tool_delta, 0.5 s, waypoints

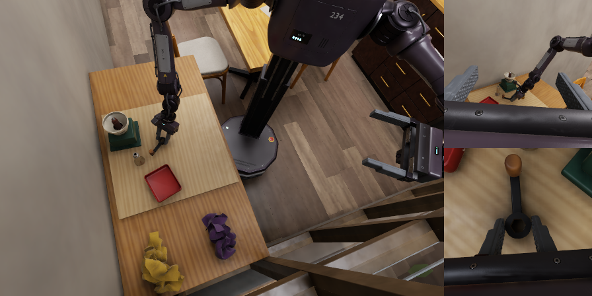R -183 1002 463, -25 86 -44, -87 0 50, 37. L 369 390 207, -93 7 36, 35 -7 93, 110. Base. Camera 1852, 10 91 39, 99 -11 0

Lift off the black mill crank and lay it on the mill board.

R499500501500499500523 L500500500500500500500 B500500500
